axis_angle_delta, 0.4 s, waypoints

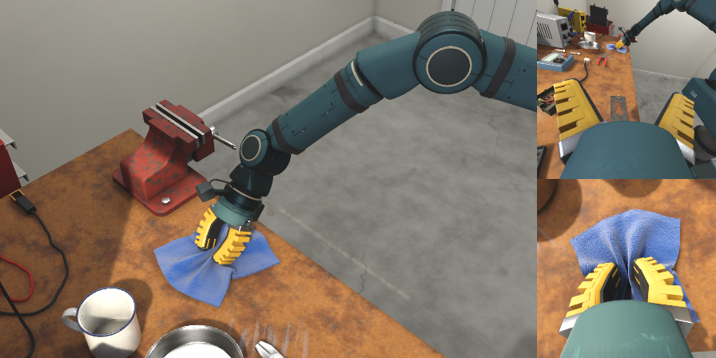R 546 -683 920, 65 -1 -76, -2 -100 0, 21. L 519 74 1089, -5 -99 -11, -100 4 5, 87. Camera 981 -98 1756, -51 -53 -68, -71 71 -1

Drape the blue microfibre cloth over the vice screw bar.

right position: 0.0 0.0 -0.6; rotation: 0.32 0.95 -0.02 0.5; gripper: 0.8
left position: 0.0 -0.1 0.0; gripper: 8.7
